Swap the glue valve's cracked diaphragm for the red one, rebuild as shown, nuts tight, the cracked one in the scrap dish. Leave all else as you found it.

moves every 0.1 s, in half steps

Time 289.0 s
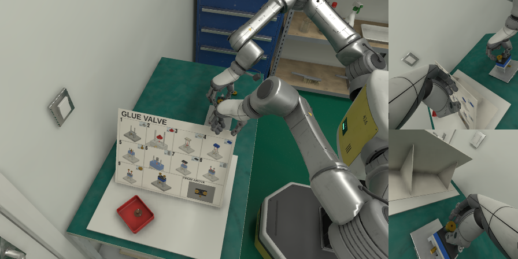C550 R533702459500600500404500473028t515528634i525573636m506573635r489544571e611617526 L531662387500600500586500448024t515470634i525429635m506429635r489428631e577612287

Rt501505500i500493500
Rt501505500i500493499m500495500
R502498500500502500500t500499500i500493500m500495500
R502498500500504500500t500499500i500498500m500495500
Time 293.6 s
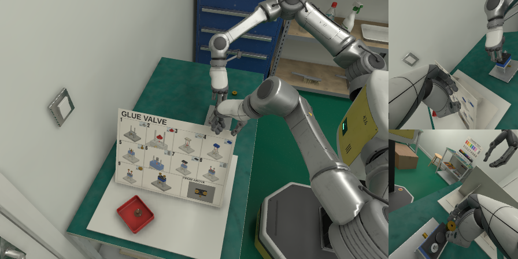C550 R533702458499600500510500400021t515530634i527567636m506567635r489547560e600627521 L531662387500600500586500448024t515470634i525429635m506429635r489428631e578612287

R502500500502390500500t499493500i499510499m500510500r500498505
R502498498502390500500t499495500m500507500
R504498497502390500500t500499500i499504500r500499506
R504498499502390500500t500502500r500499506
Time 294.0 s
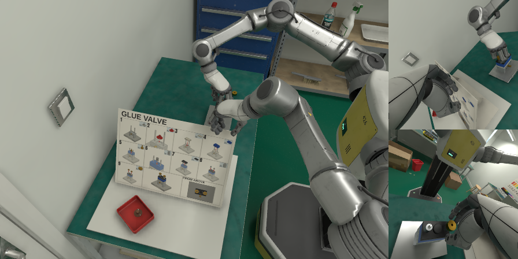C550 R533702459499600499577500436035t514524634i526577635m506575635r489545565e587633506 L531662387500600500586500448024t515470634i525429635m506429635r489428631e578612287

R504498499504388499500i500498500r500499505
R504496497504390499500r500498504e461492413
R502496498504390499500r500499502
R502496500504390499500
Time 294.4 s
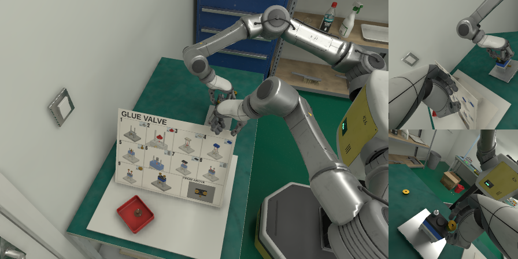C550 R533702458499600499600501508032t515526634i526575635m506575635r489543571e580631491 L531662386500600500586500448024t515470634i525429635m506429635r489428631e578612287

R504498501504388499500
R504498501502388500500e504456465
R504496501502390500500
R504496501502390500500
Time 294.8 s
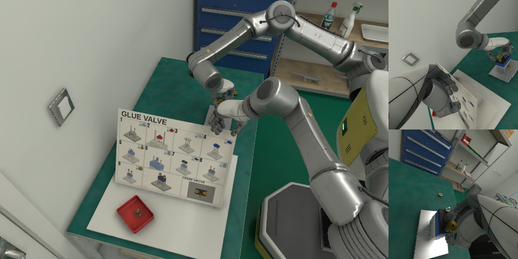C550 R533702458500600499565501576032t515526634i526575635m506575635r489543571e581622485 L531662386500600500586500448024t515470634i525429635m506429635r489428631e578612287

R502496502502390502500
R502498502500390502500
R502496502500390502500e534456533
R504496501500390500500
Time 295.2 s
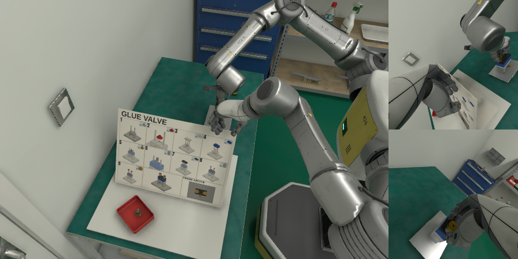C550 R533702458500600499492501600032t515526634i526575635m506575635r489543571e587613490 L531662386500600500586500448024t515470634i525429635m506429635r489428631e577612287

R504496501500390500500
R504498501500390502500
R502498502500390502500e554492580
R504498501498390500500
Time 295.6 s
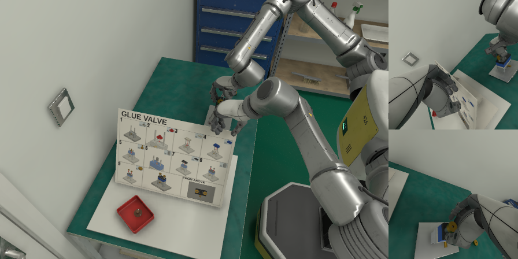C550 R533702458501600501424500565032t515526634i526575635m506575635r489543571e596609503 L531662386500600500586500448024t515470634i525429635m506429635r489428631e577612287

R504498501498390500500
R505498503498394502500e558528589
R505498503498400500500
R502498502496414501500
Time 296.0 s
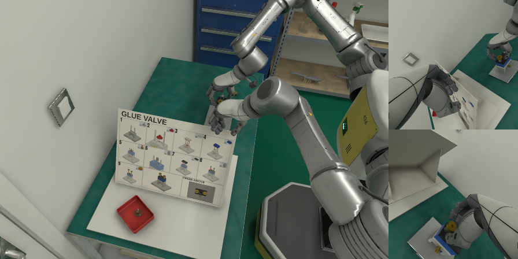C550 R533702458501600502400501496032t515526634i526575635m506575635r489543571e607613520 L531662387500600500586500448024t515470634i525429635m506429635r489428631e577612287

R500498502496448503500
R500498502496480503500
hold
hold
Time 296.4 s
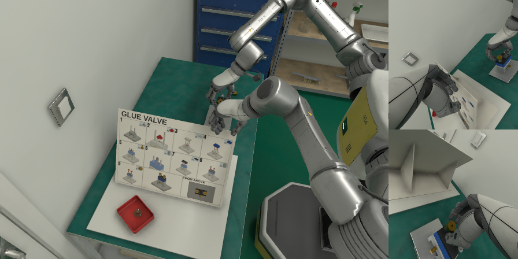C550 R533702459500600501404500473032t515526634i526575635m506575635r489543571e610617525 L531662387500600500586500448024t515470634i525429635m506429635r489428631e577612287

Rt500501500i500498500m501498500
Rt501504500i500495500m501496500
Rm500496500
Ri500495500m500495500
